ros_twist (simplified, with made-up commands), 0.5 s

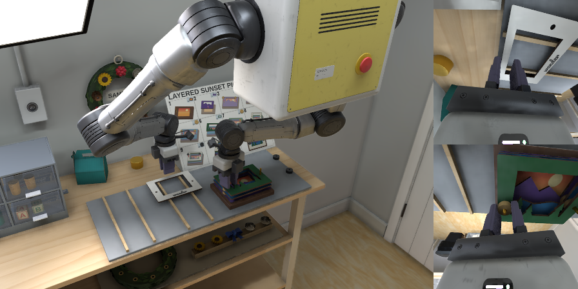R 238 55 84, -1 0 -100, 24 -97 0, 22. L 432 187 65, 0 0 -100, -100 1 0, 21. Base. Camera -609 592 814, 74 -43 -51, -50 -87 1

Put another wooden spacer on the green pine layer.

right_twist: {linear: {x: 0.000, y: 0.000, z: -0.018}, angular: {x: 0.00, y: 0.00, z: 0.00}}
right_gripper: {position: 0.000}
left_twist: {linear: {x: 0.000, y: 0.000, z: 0.000}, angular: {x: 0.00, y: 0.00, z: 0.00}}
left_gripper: {position: 0.021}
cmd_vel: {linear: {x: 0.000, y: 0.000}, angular: {z: 0.000}}
